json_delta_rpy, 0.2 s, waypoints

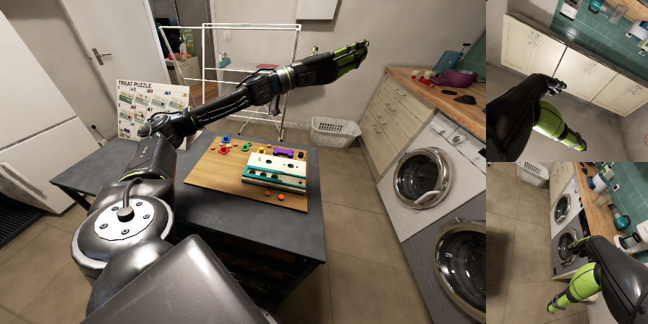R 385 -305 345, 0 0 -100, 100 0 0, 96, tips 15 -12 123, 21 106 124, 4 106 125, -13 107 122, -28 104 102. L 611 245 433, 89 3 46, -5 100 2, 96, tips 15 12 123, 21 -106 124, 4 -106 125, -13 -107 122, -28 -104 102. Base. Head 45 42. Camera 80 59 506, 53 53 -67, 71 -71 0

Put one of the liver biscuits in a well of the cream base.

{"right": {"position": {"x": 0.0, "y": -0.1, "z": 0.0}, "rotation": {"roll": 0.1, "pitch": 0.0, "yaw": 0.0}}, "left": {"position": {"x": 15.0, "y": 62.7, "z": -50.3}, "rotation": {"roll": -18.5, "pitch": 20.8, "yaw": 2.7}, "thumb": {"thumb_x": -0.1, "thumb_y": -0.1, "thumb_z": 0.0}, "index": {"index_x": 0.0, "index_y": 0.1, "index_z": 0.0}, "middle": {"middle_x": 0.0, "middle_y": 0.1, "middle_z": 0.0}, "ring": {"ring_x": 0.0, "ring_y": -0.1, "ring_z": 0.0}, "little": {"little_x": 0.0, "little_y": 0.1, "little_z": 0.0}}, "head": {"pan": -0.1, "tilt": 0.0}}
